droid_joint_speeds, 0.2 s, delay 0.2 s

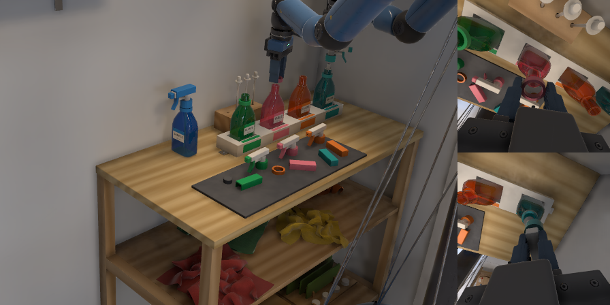R joints 14 30 81 0 -111 -45, 588 -343 254, 0 0 -100, 51 -86 0, 17. L joints -28 39 56 0 -95 46, 588 -55 201, 0 0 -100, 30 -95 0, 37. Torso joints 832. Base. Camera -515 1377 828, 59 -67 -45, -72 -69 7

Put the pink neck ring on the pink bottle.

[0.00, 0.00, 0.00, 0.00, 0.00, 0.00, 0.90, 0.01, 0.05, -0.38, 0.00, 0.32, -0.01, 0.65, 0.000, 0.000, 0.000, 0.00]
